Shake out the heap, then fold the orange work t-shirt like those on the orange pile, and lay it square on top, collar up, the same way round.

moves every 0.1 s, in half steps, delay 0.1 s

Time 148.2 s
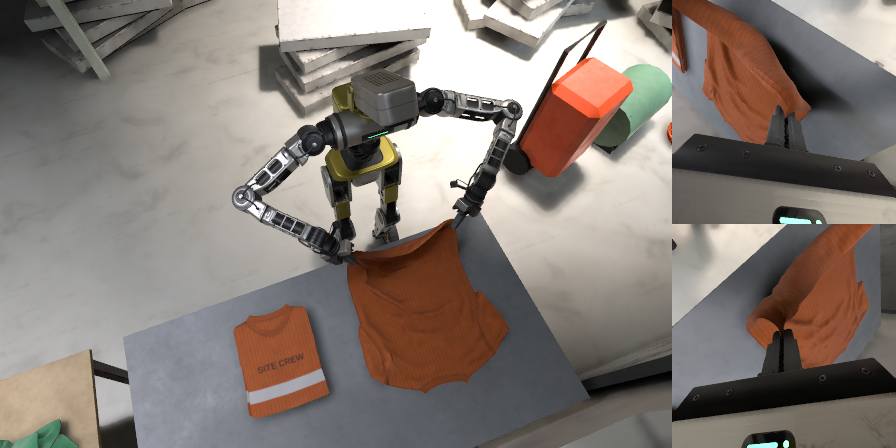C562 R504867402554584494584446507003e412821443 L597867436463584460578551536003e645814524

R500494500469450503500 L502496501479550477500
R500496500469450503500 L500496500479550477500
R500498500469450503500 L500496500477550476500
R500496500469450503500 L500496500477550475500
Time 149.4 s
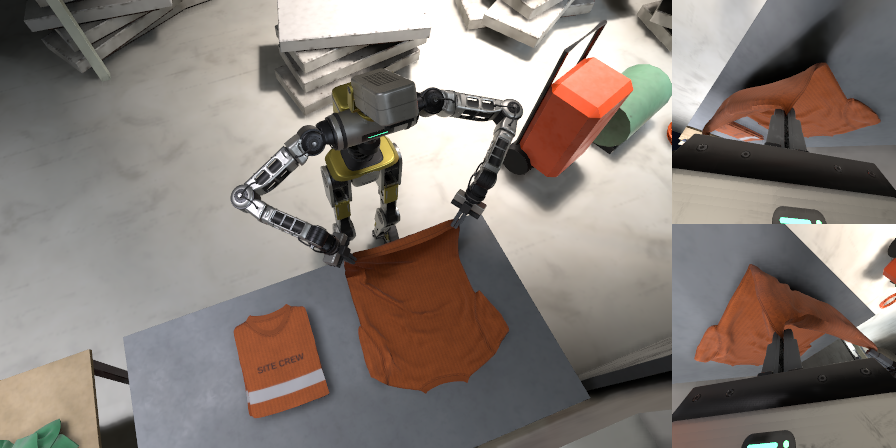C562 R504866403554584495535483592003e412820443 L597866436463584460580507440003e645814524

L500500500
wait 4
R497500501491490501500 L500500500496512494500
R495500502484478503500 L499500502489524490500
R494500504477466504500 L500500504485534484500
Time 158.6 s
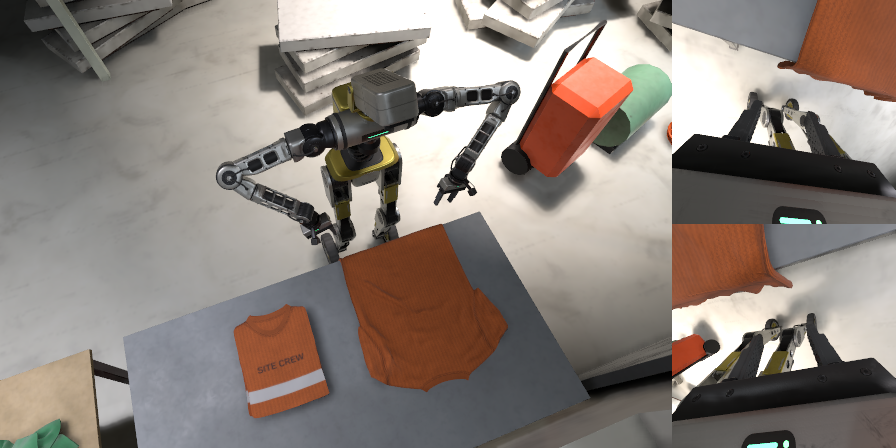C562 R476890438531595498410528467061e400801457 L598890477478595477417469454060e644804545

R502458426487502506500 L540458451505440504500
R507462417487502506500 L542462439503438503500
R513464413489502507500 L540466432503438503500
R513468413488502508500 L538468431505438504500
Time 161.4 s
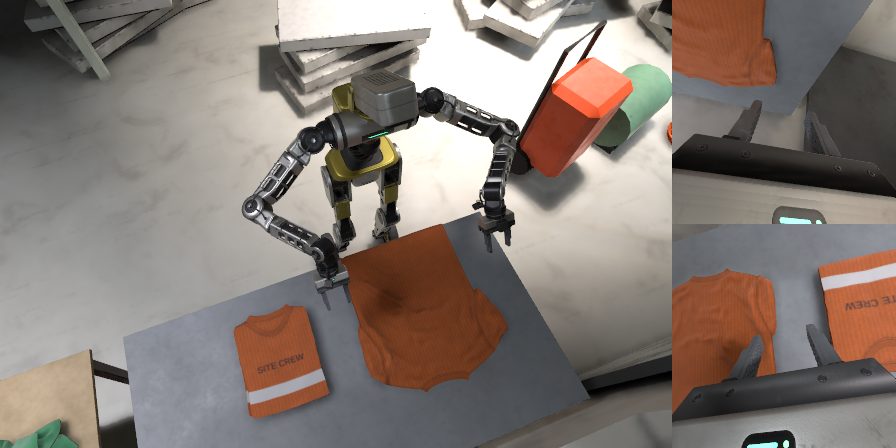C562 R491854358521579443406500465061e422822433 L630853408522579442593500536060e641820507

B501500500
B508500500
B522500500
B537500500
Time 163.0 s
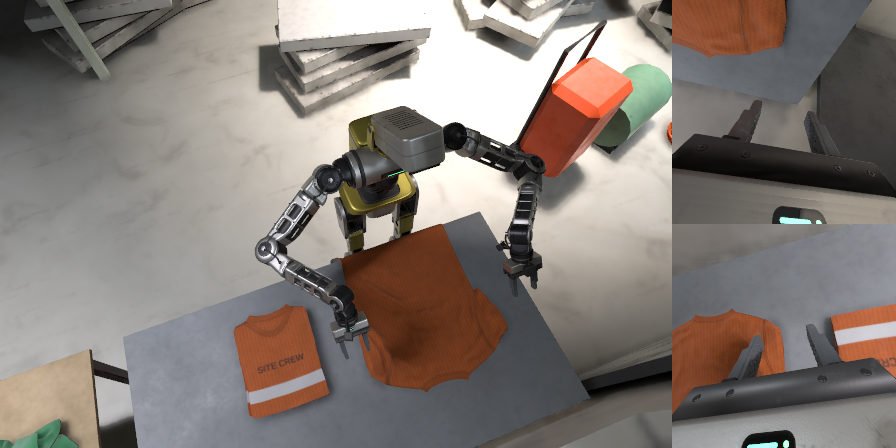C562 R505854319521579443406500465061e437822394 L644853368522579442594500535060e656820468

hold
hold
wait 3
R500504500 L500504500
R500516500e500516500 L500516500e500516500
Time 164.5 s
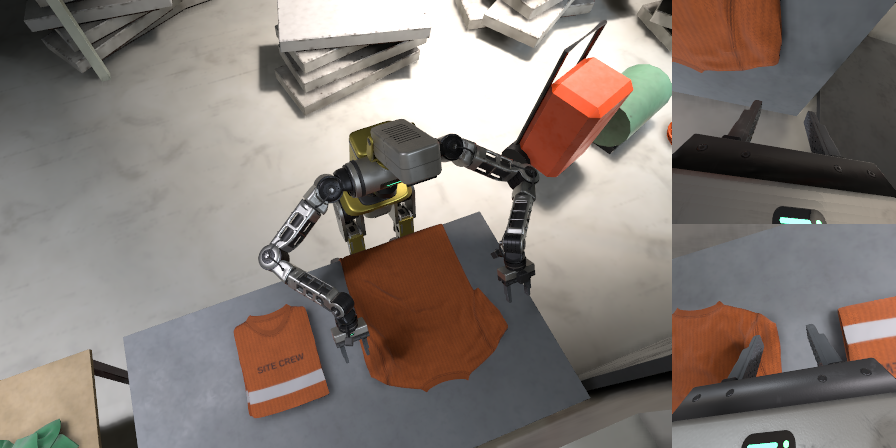C562 R505872319521579443406500465061e437840394 L644871368522579442594500535060e656838468

R500542500e500542500 L500542500e500542500
R500538500e500540500 L500538500e500540500
R500528500e501536498 L500528500e501536498
R500514500e501522498 Le501522498
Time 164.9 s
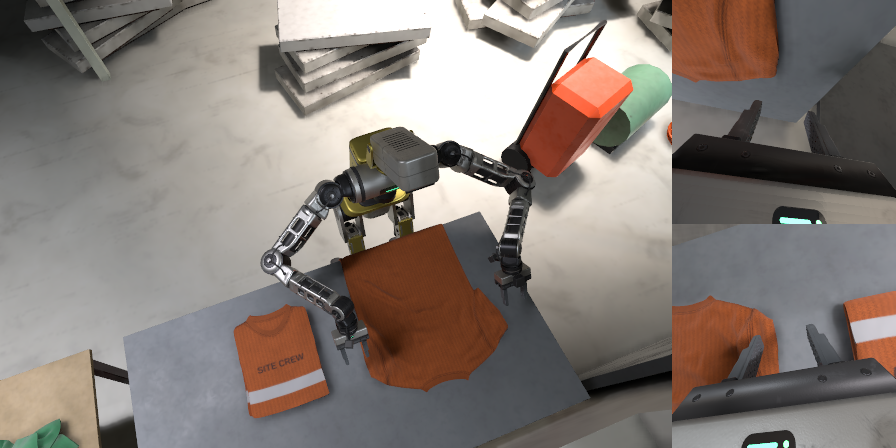C562 R505879319521579443406500465061e437847394 L644879368522579442594500535060e656845468

L500502500
R500498500
hold
hold
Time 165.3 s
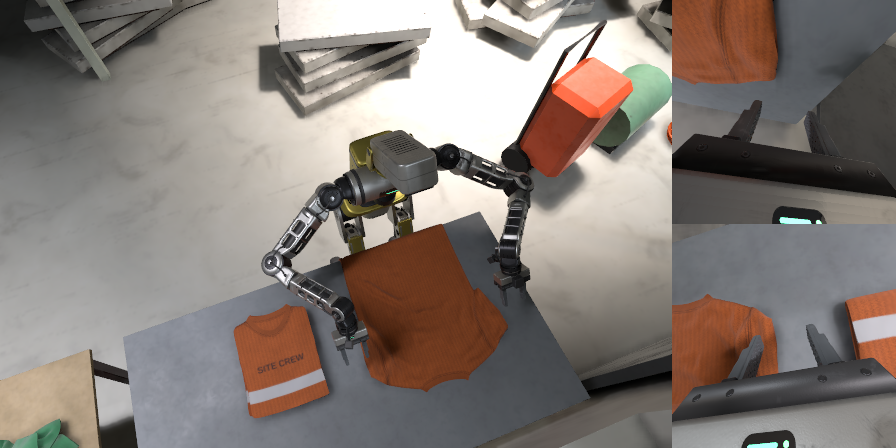C562 R505881319521579443406500465061e437850394 L644881368522579442594500535060e656848467

hold
hold
hold
R509506499 L496506494
R518514498498500499500 L492514486
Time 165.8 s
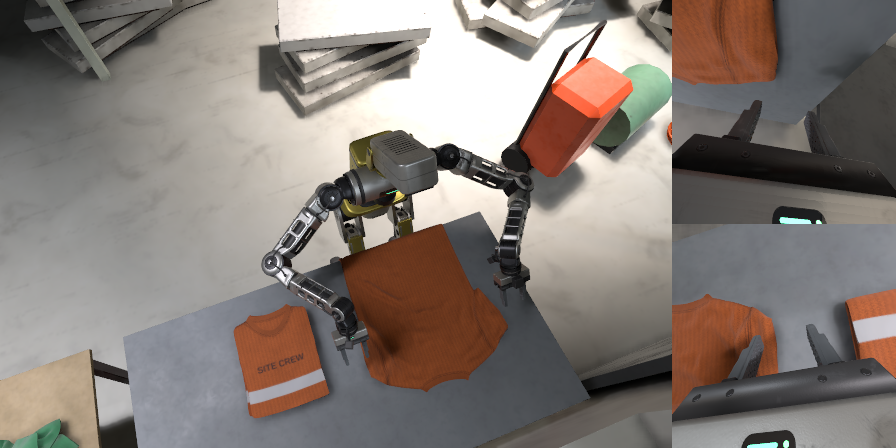C562 R506881319521579443406500465061e438850393 L644881368522579442594500535060e656848467

R525522496 L490524481498500499500
R530530498498500499500 L487530478
R531534497496500499500 L487534476498500499500
R528536493 L490536475496500499500
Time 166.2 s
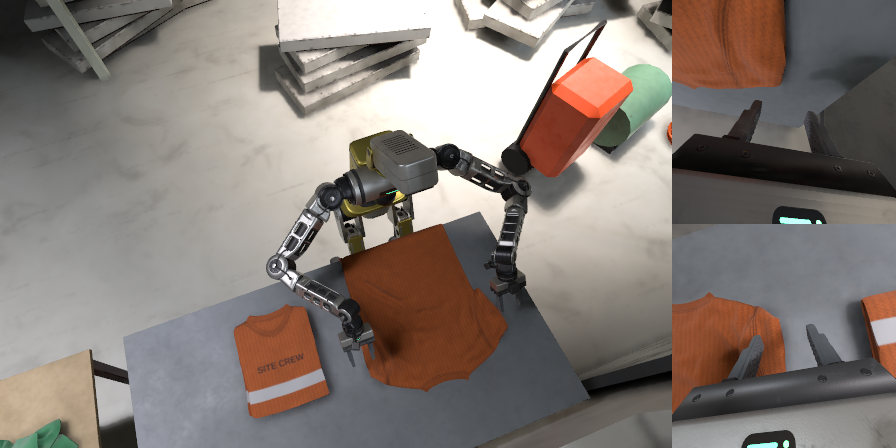C562 R512887318522578441406500465061e442854392 L642887363522578442594500535060e653852463

R524538492498500499500 L491538478
R518540492496500499500 L494540481
R514544492 L499542485498500499500
R510542491 L500542487
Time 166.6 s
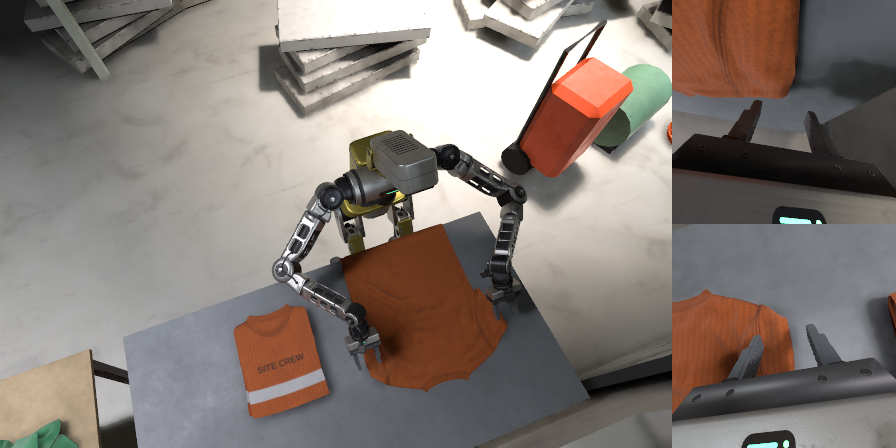C562 R516896317522577440406500465061e446859391 L640896359523577440594500535060e650856460

R505534491 L501536492
R502524494 L500524494
R501514498 L501512498
L501504498
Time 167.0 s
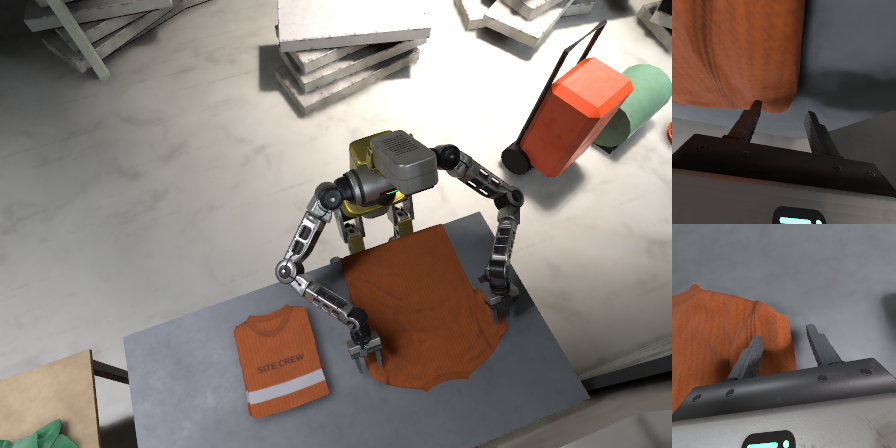C562 R517902315522577440406500465061e447861392 L640902357523577440594500535060e649858459

R500500500
L500500500
hold
R500502500 L500502500
R500504500 L500504500
R500506500 L500506500
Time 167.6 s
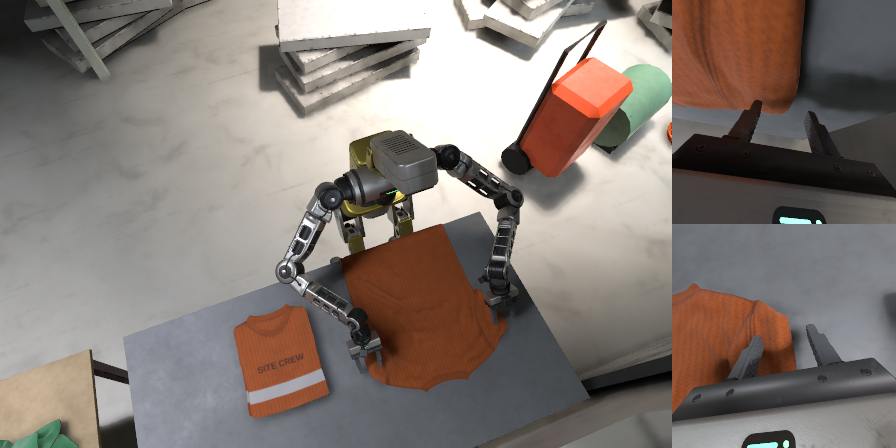C562 R517902315522577440406500465061e447861392 L640902357523577440594500535060e649858459

R500506500 L500506500
R500506500 L500506500
R500506500 L500504500
R500504500 L500504500
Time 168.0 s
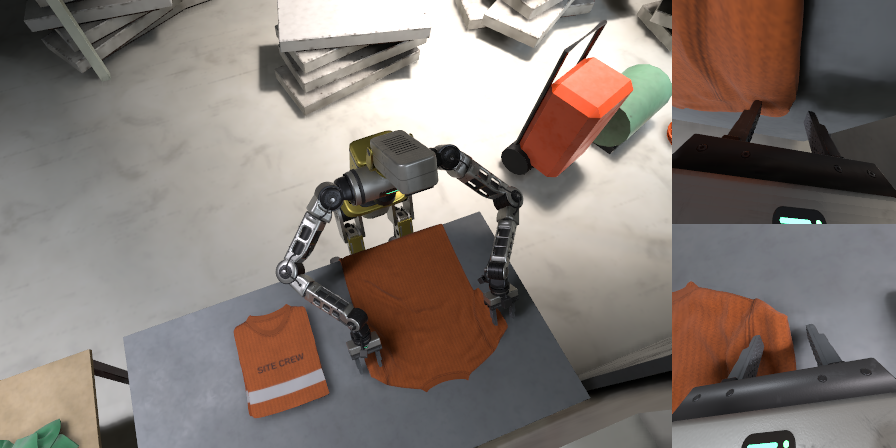C562 R517904315522577440406500465061e447861392 L641904357523577440594500535060e649859459

R500504500 L500506500
R500506500 L500506500
R500506500 L500506500499500502500
R500504500 L500506500
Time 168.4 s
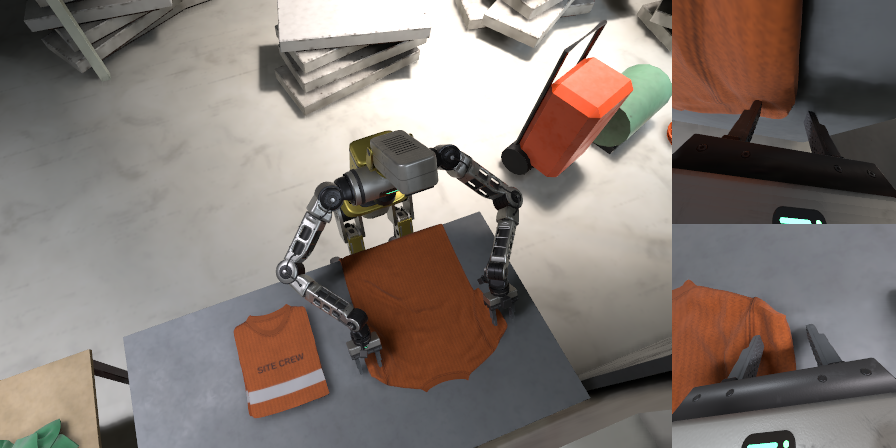C562 R517905315522577440406500465061e448862392 L641905357523577440594500535060e648859459

R500506500 L502506501
R500508500 L500508500
R500510500 L500508500
L500510500
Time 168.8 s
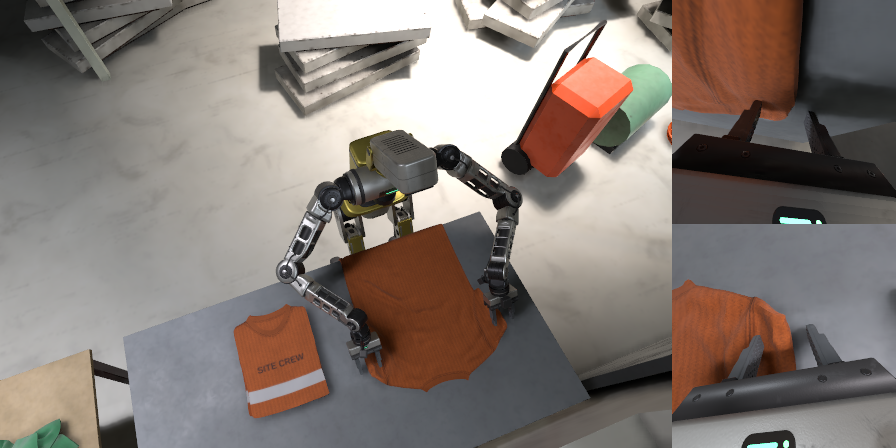C562 R517905315523576439406500465061e448862392 L641905357522576439594501535060e648859460

R500502500 L500502500500500500500
hold
R500502500
R500502500500500500500
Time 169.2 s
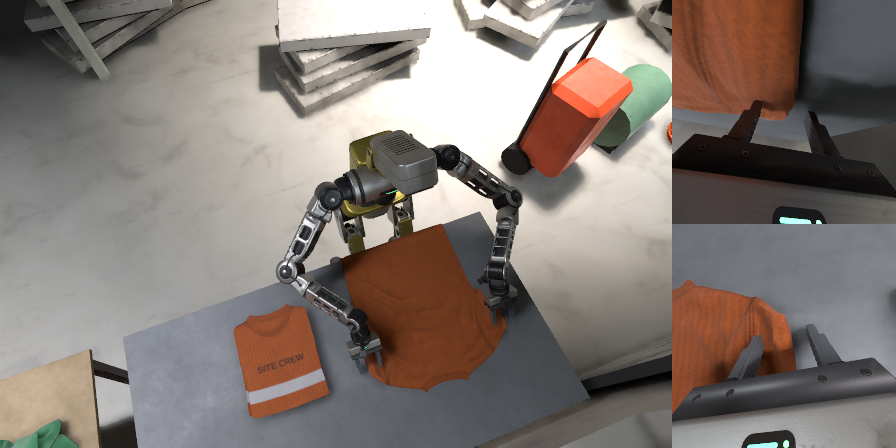C562 R518905315523576440406500465061e448862392 L641905357522576439594501535060e648860460

hold
hold
R498504499501500503460 L499504502503502499460
R498506499501500503460 L499506502503502497460
R498506499502500501460 L502506501503500497461
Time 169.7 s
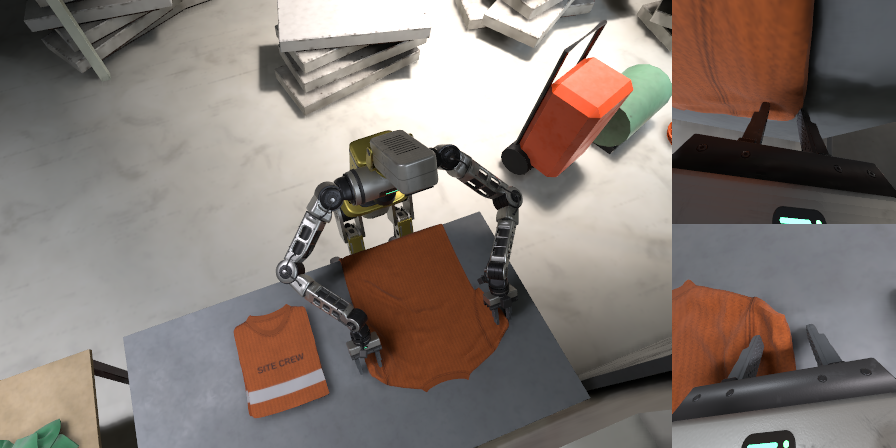C562 R517905315523576440406500465061e448862392 L640905357522576439594501534025e648859460

hold
hold
R498506499501500503460
R496506499501500503490 L502506501
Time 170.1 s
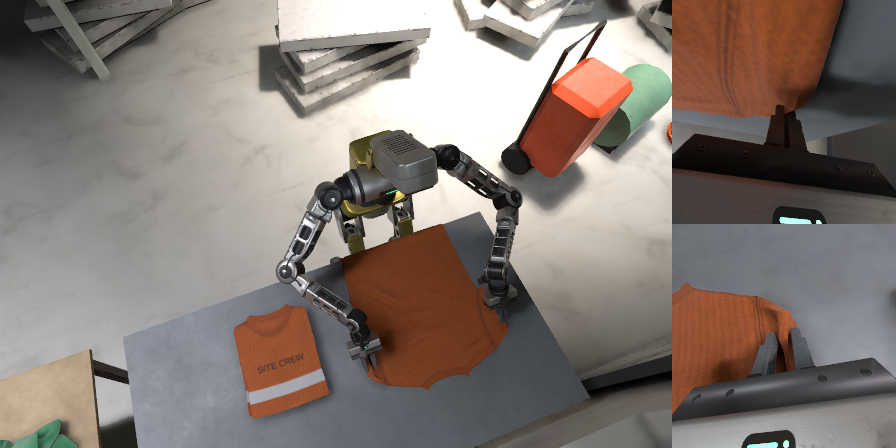C562 R518905315523577440406501465016e448862392 L640905357523576440594499534003e648859460

R496506499501500503492
R498506499499500502495
hold
hold
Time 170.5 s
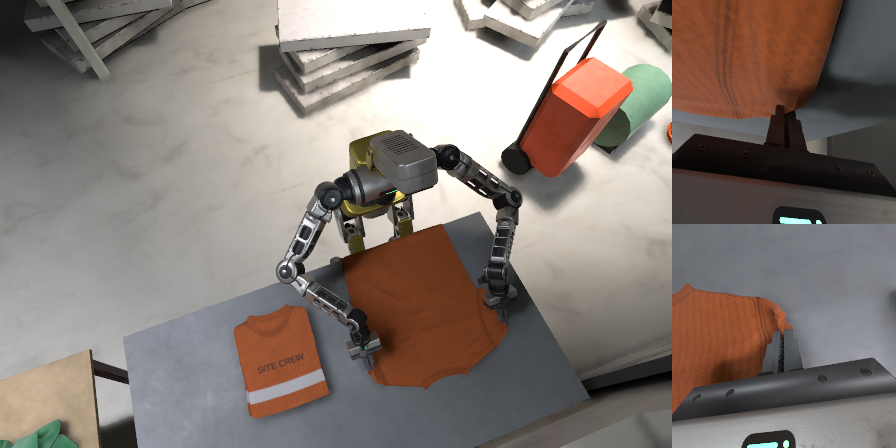C562 R517905315523576439407500464004e447862392 L640905357523576440594499534003e648859460

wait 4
R501502496 L505502498
R506500489504502501500 L507500492
R511498483 L513498483501498503500
R515498478 L517498478
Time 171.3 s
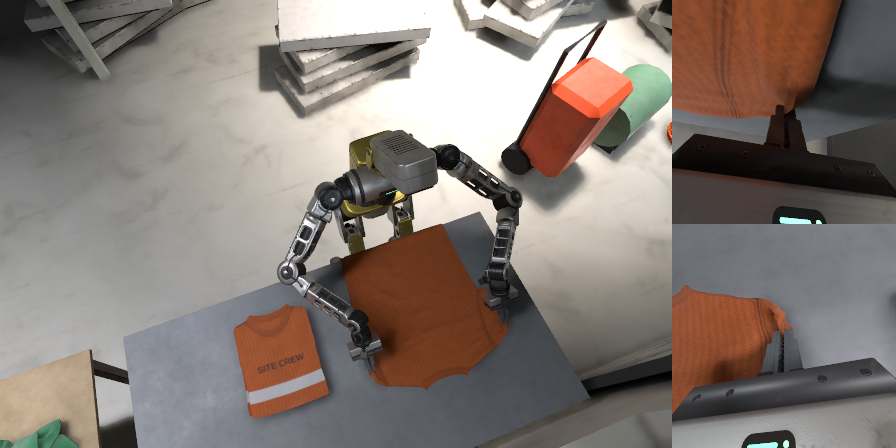C562 R519905313522577441406500465004e450862391 L642905356522577440594500535003e648859458

R516498474 L517498478
R517498472 L517500478
R516500474 L517500478
R516500474 L515500478
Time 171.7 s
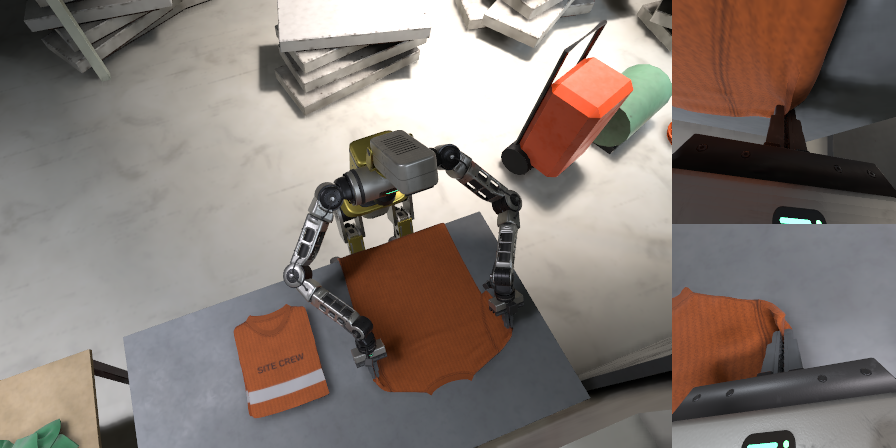C562 R522904308522577441406500465004e456862388 L645904351522577440594500535003e646859454

R516502474 L514500480
R516500474 L514500480
R515500476 L517500478
R514500473 L515502478
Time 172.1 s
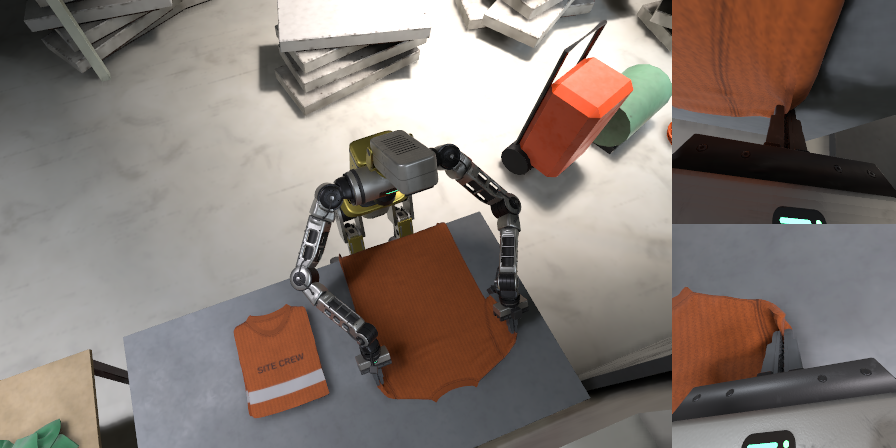C562 R526904302522577441406500465004e462861385 L648904346522577440594500535003e645858451

R514502473 L514502480
R516502474 L514502480
R514500473 L514502480
R513502475 L513502481
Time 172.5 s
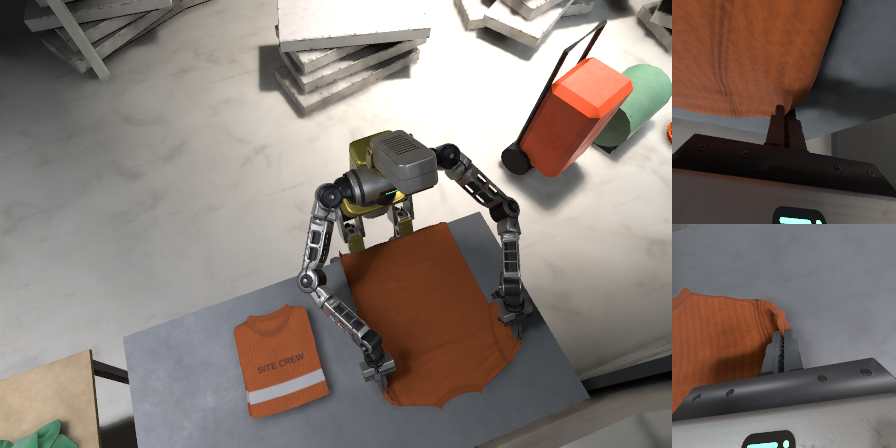C562 R529905296522577441406500465004e469860382 L651905342522577440594500535003e642857446

R511502481 L510502485
R507502486 L507502488
hold
R501500496
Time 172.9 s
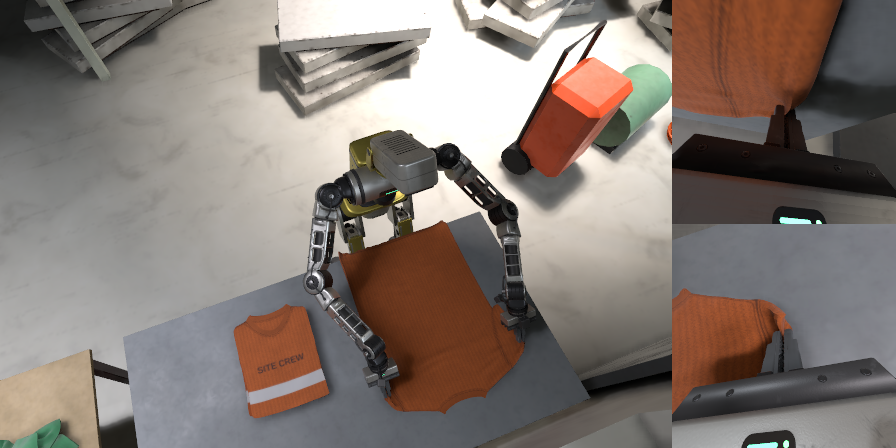C562 R531905293522577441406500465004e473859381 L653905339522577440594500535003e641857444

hold
L502502501
R500502500
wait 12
R502500494 L501500496
R504500489 L503500492
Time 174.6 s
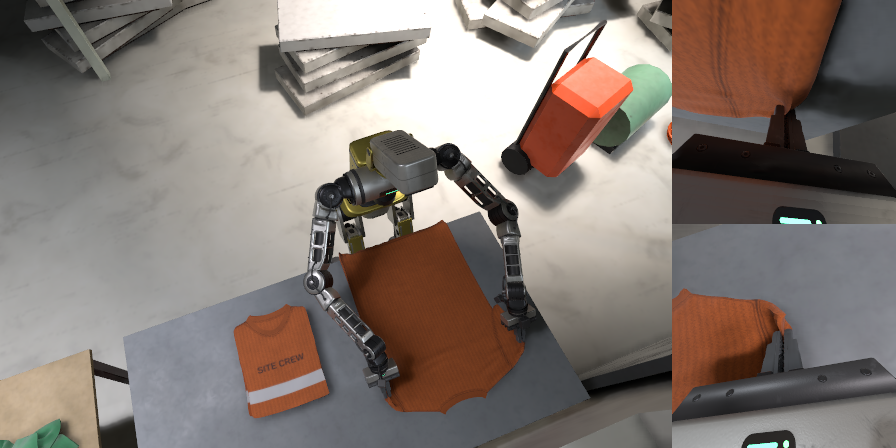C562 R531905293522577441406500465004e473859381 L653905339522577440594500535003e641857444

R508498484498500499500 L502500488
R509498480 L504498484
R509498476 L504498482498500499500
R511498476 L504498484
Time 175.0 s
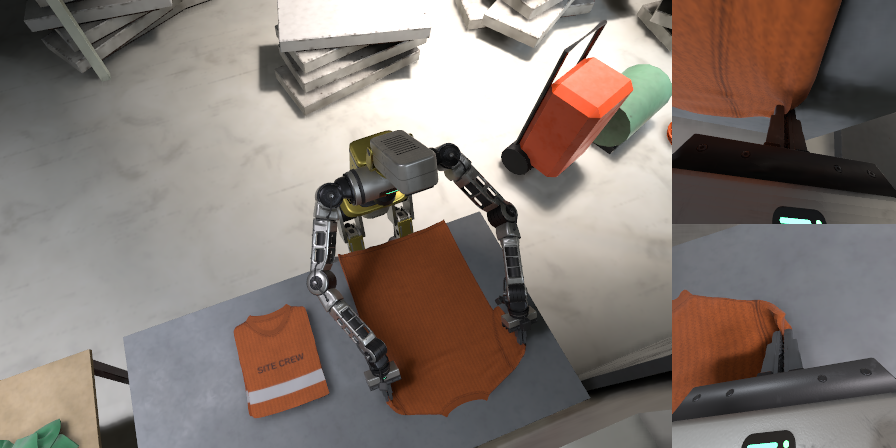C562 R533904289522577440406500465004e478857380 L653904336522577440594500535003e639856441

R509496482 L504498489
R504496489 L503498491
R502500494
hold
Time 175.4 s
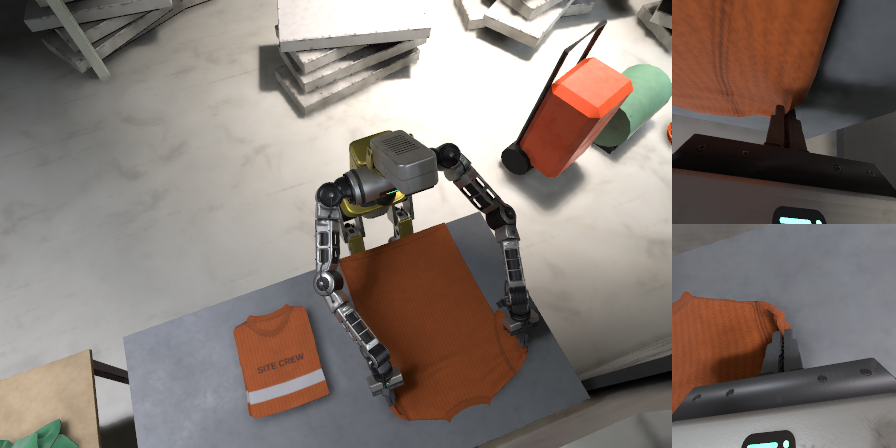C562 R534904286522577440406500465004e482856379 L654904334522577440594500535003e637855439

hold
hold
L498490499501502498500
L496478499
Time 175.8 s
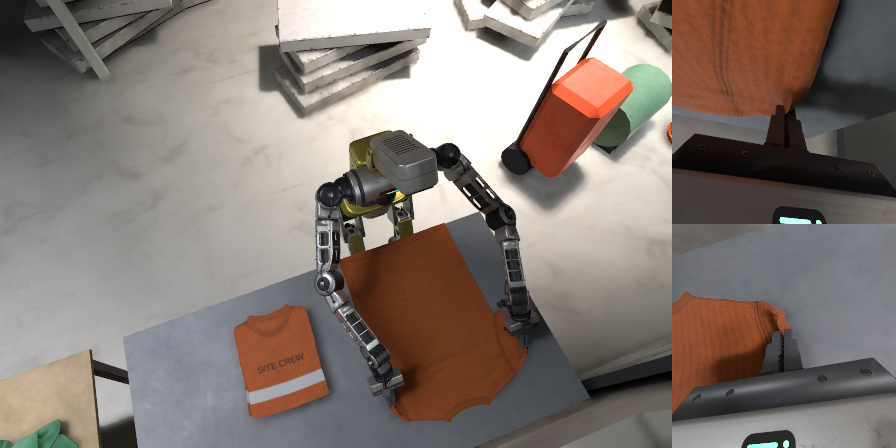C562 R534904286522577440406500465004e482856379 L654903334522577440594500535003e637855439

L493466495498502499500
L489458494498504499500
L485456494
L481456493500504500500
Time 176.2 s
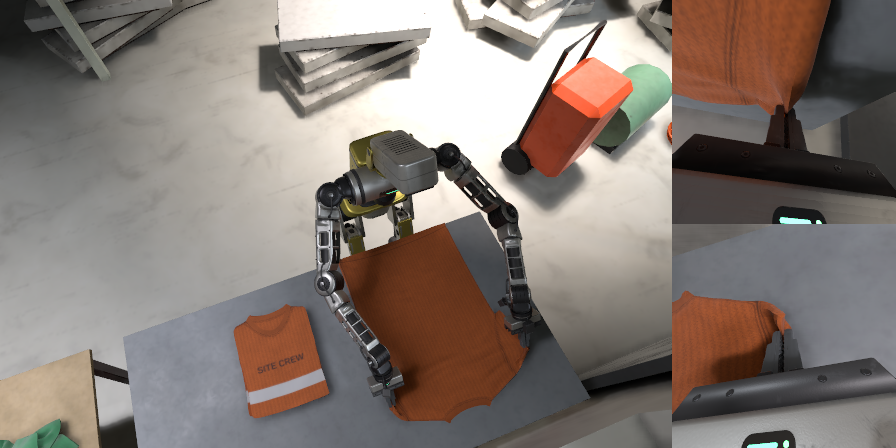C562 R534904286522577440406500465004e482856379 L652895333522576439595500533003e639852439

L477458492498504499500
L474462490498504499500
L471464487498506499500
L467468486498506499500
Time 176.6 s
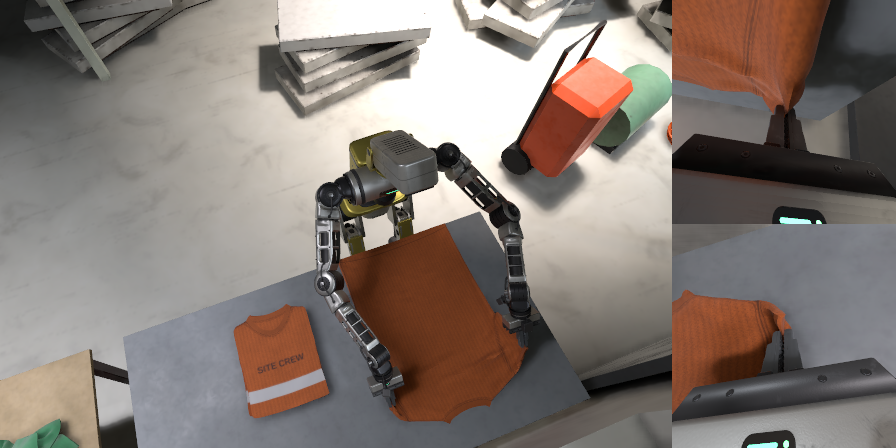C562 R534904286522577440406500465004e482856379 L647887331520575437595500530003e639850438

L462472486498504499500
L461476485498504499500
L461478484498504499500
L459480483498504499500
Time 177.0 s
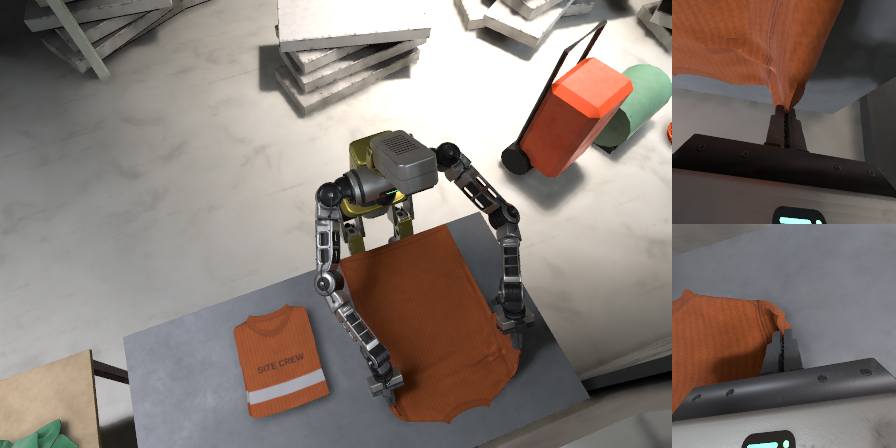C562 R534904286522577440406500465004e482856379 L638880328518574435596499526003e637848434

L459482485500504500500
L457486484500504500500
L458488482498504499500
L456490481498506499500
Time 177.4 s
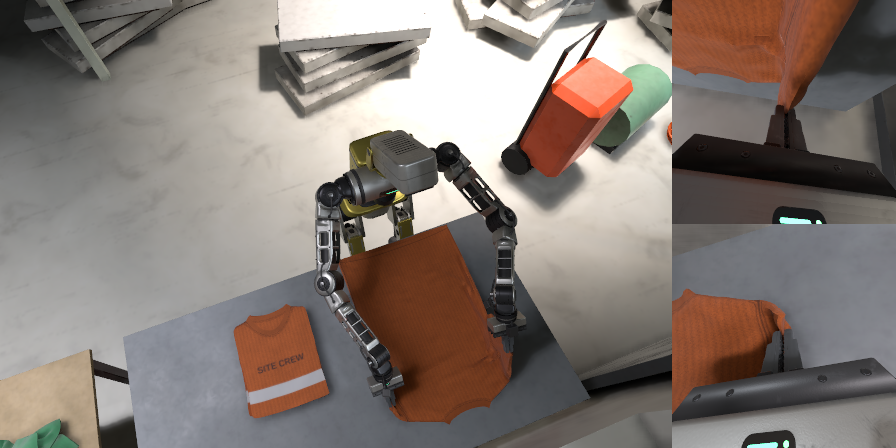C562 R534904286522577440406500465004e482856379 L629877324516574434597499524003e633846430

L455494483498506499500
L455498483498504499500
L456502481498504499500
L458504482498504499500
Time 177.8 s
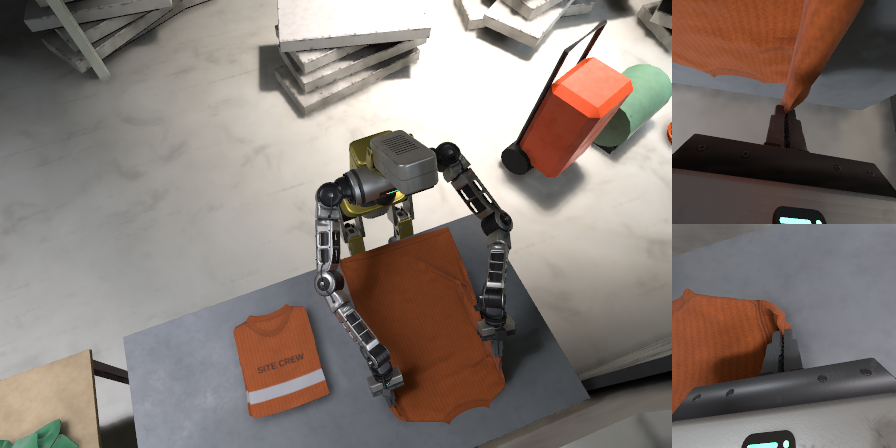C562 R534904286522577440406500465004e482856379 L619876320515573433598499520003e628846427

L457510484497504501500
L457512484497504501500
L458514482498504499500
L458516482498504499500
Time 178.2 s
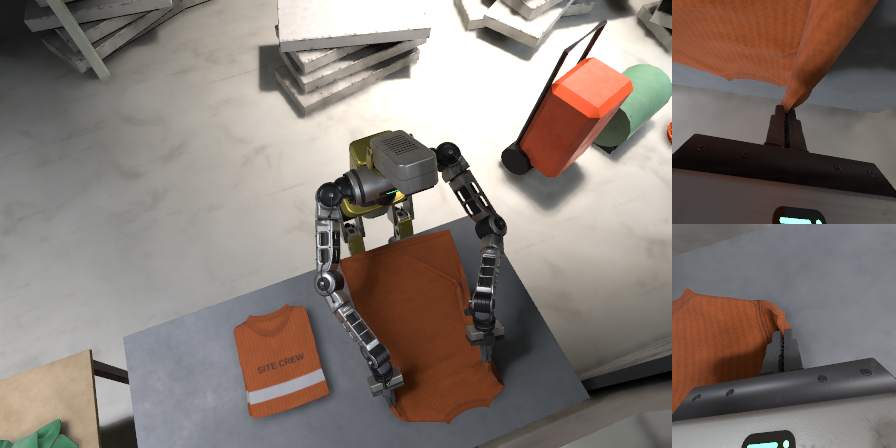C562 R534904286522577440406500465004e482856379 L609879316513572432598499518003e622847423

L457518484498504499500
L461520485498504499500
L461520484498504499500
L463524484498504499500
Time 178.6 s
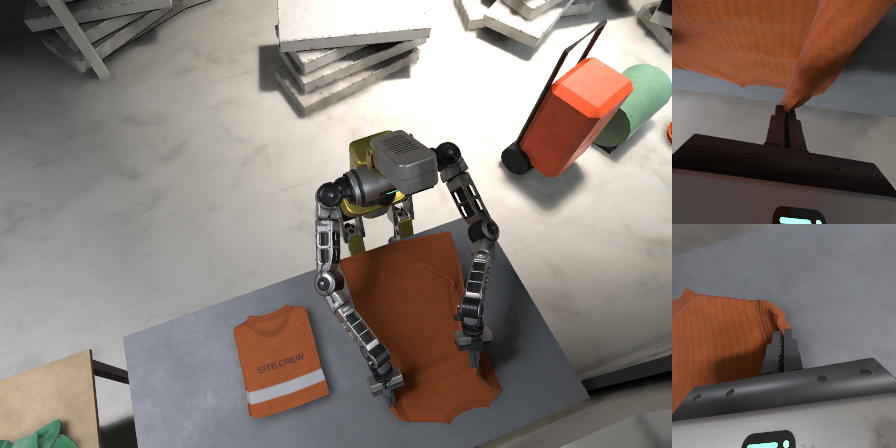C562 R534904286522577440406500465004e482856379 L600883313511571430599499515003e615848420

L465528485
L468534488498502499500
L470536489498504499500
L474538488
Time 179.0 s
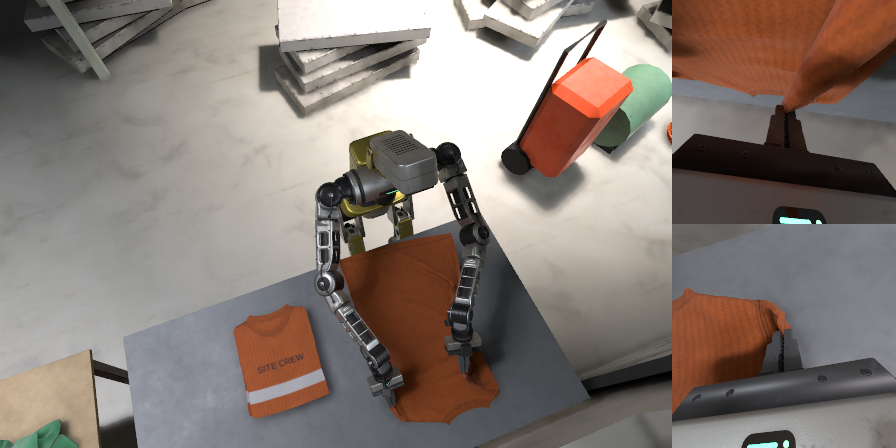C562 R534904286522577440406500465004e482856379 L593890310510570429599499513003e608850418

L478540490497502501500
L479540492
L485532494500502500500
L489524496
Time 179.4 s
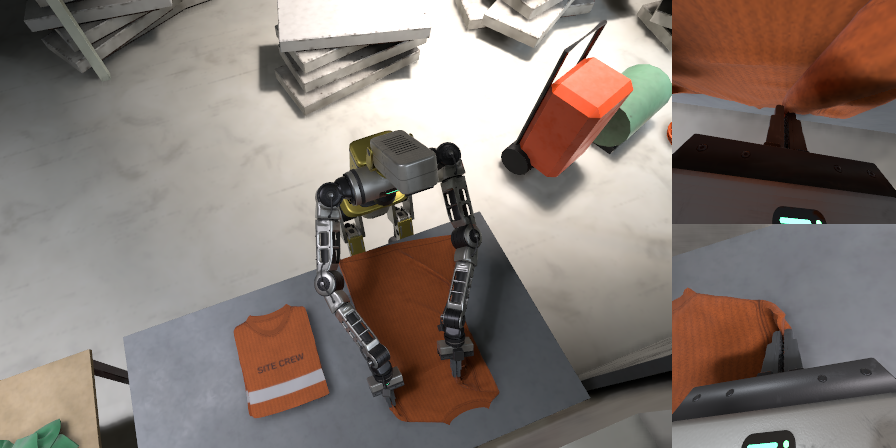C562 R534904286522577440406500465004e482856379 L589898308509570429599499512003e601851417

L494512498500502500500
L498504499
hold
hold
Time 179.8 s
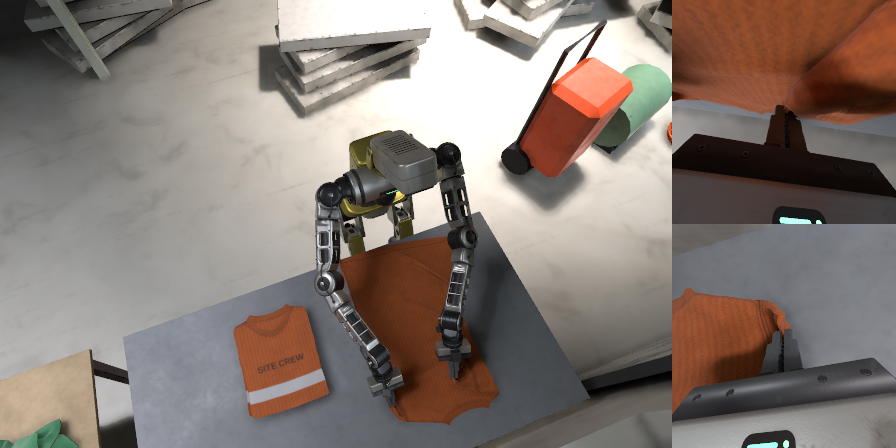C562 R534904286522577440406500465004e482856379 L588900308508570429599499511003e600851417

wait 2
L500506500
L500512500
L498510499
L500504500
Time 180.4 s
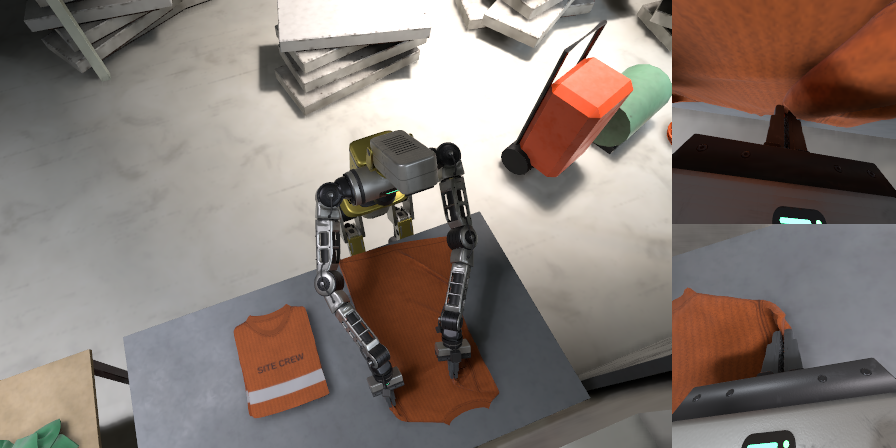C562 R534904286522577440406500465004e482856379 L588902308508569429599499511003e599852417

hold
hold
L500500500499498502521
hold
L500500500500500500500
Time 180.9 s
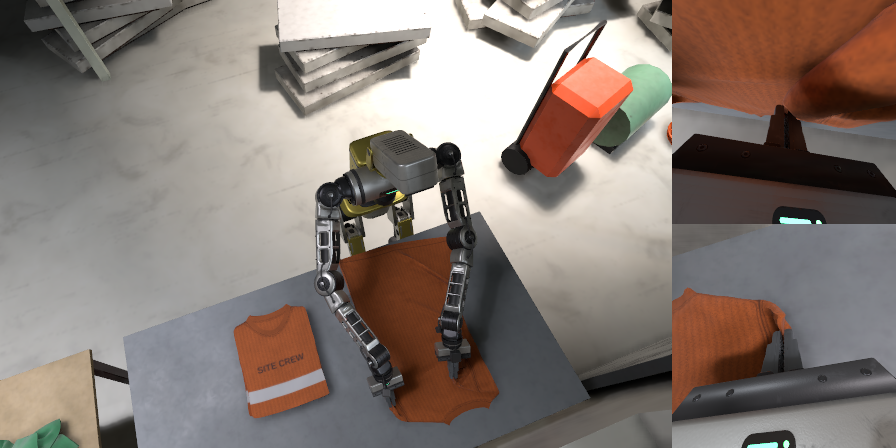C562 R534904286522577440406500465004e482856379 L588902308508569428599500512024e599852417

hold
hold
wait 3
L499488502
L500474506
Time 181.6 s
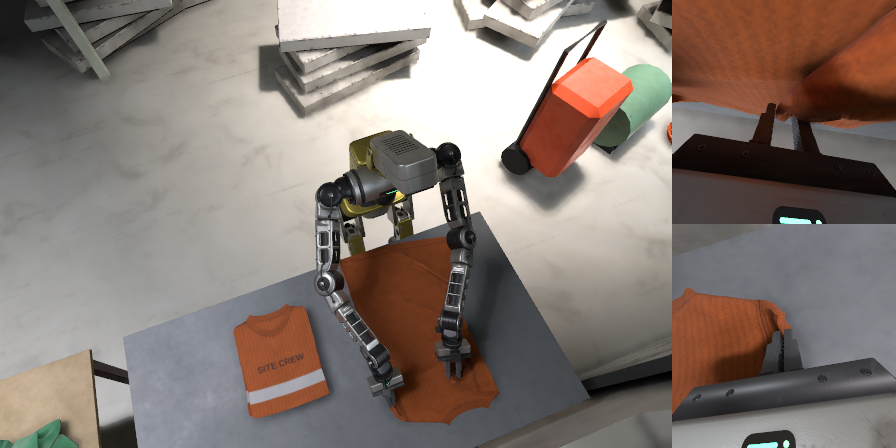C562 R534904286522577440406500465004e482856379 L588902308508569428599500511024e600852417

L504458512502500501500
L506450519
L511450528506498500500
L517456534508494501500
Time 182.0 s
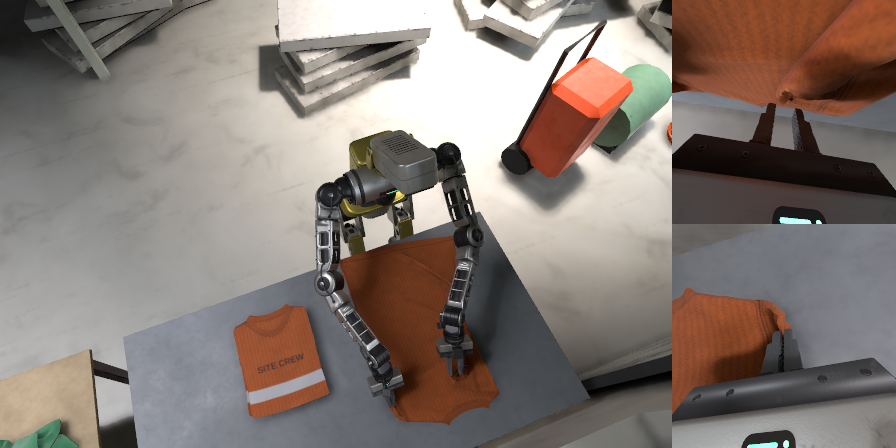C562 R534904286522577440406500465004e482856379 L589892311508570429599500512024e609851419

L525460537508494501500
L530466541508496501500
L533472542508496501500
L533478542506496502500
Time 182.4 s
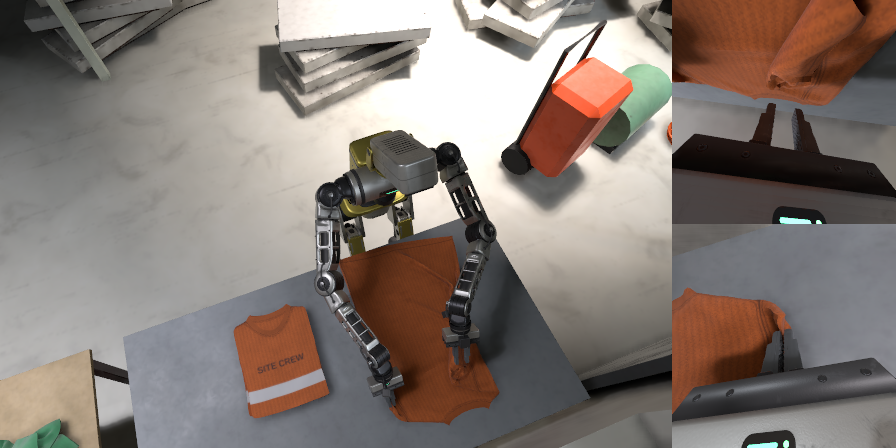C562 R534904286522577440406500465004e482856379 L595884320511574434599500515024e619849423

L528486534506496502500
L521494525
L510496512
hold
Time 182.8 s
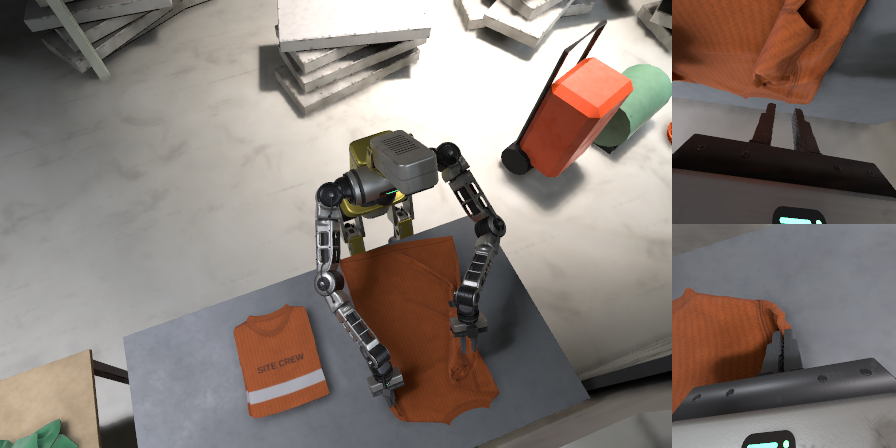C562 R534904286522577440406500465004e482856379 L600881327511576437598500518024e625849426

hold
R500490500 L508500514504498500525
R502480501499500497500 L515498529506496500500
R504468501 L523496547510496502500
